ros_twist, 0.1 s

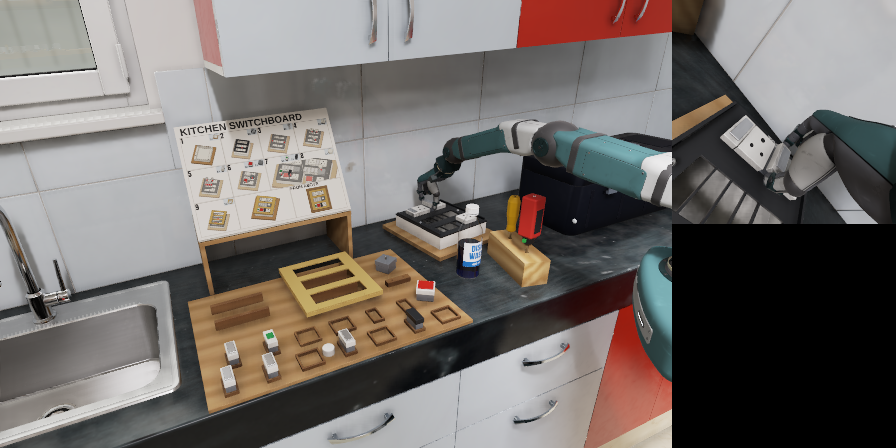R 676 -510 83, -4 -10 -99, 84 -54 2, 24, tips 15 20 124, 16 74 125, 6 45 63. Base. Camera 300 819 652, 44 -79 -42, -89 -46 -6

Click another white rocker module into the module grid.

twist: {linear: {x: 0.005, y: 0.004, z: -0.003}, angular: {x: 0.00, y: 0.00, z: 0.00}}
gripper: {position: 0.010}
thumb: {thumb_x: 0.000, thumb_y: 0.000, thumb_z: 0.000}
index: {index_x: 0.000, index_y: 0.000, index_z: 0.000}
middle: {middle_x: 0.000, middle_y: 0.000, middle_z: 0.000}
cmd_vel: {linear: {x: 0.000, y: 0.000}, angular: {z: 0.00}}
